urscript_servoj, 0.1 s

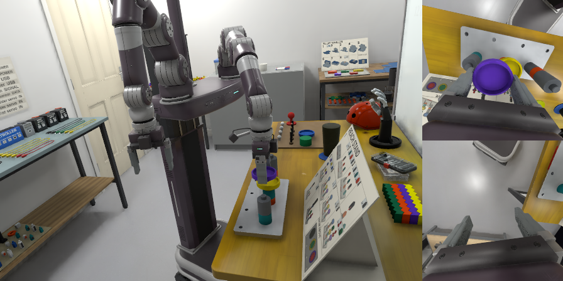R joints 66 28 12 132 -1 8 -14, 172 -440 984, 0 -1 -100, 78 62 -1, 94. L joints -48 64 26 38 0 51 68, 419 -206 900, 1 -1 -100, -35 94 -1, 79. Torso joints 806. Base. Camera 836 -928 1364, -61 70 -37, 78 61 -13
servoj([1.1521, 0.4939, 0.2048, 2.2998, -0.0140, 0.1339, -0.2382]) # right
rq_move(0) # right
servoj([-0.8349, 1.1237, 0.4582, 0.6557, -0.0005, 0.8976, 1.1877]) # left
rq_move(41) # left
set_torso([0.806])
set_base([0.000, 0.000, 0.0000])

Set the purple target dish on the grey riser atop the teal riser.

servoj([1.1509, 0.4863, 0.2062, 2.3088, -0.0157, 0.1300, -0.2357]) # right
servoj([-0.8333, 1.1095, 0.4685, 0.6669, 0.0000, 0.8899, 1.1858]) # left
rq_move(68) # left
set_base([0.016, -0.036, -0.0002])
